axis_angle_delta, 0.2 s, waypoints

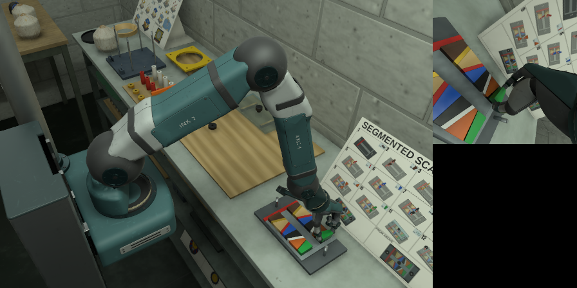R 533 -192 45, -11 -27 -96, 99 3 -12, 24, tips 16 19 124, 16 72 126, 6 45 64. Base. Camera -55 -600 939, 38 65 -65, 86 -52 -2

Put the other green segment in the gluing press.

position: 0.0 0.1 -0.1; rotation: 0.29 -0.76 -0.58 0.3; gripper: 0.8; thumb: 0.0 0.8 -0.1; index: 0.1 -0.8 -0.1; middle: 0.0 0.0 0.0
base: 0.0 0.0 0.0
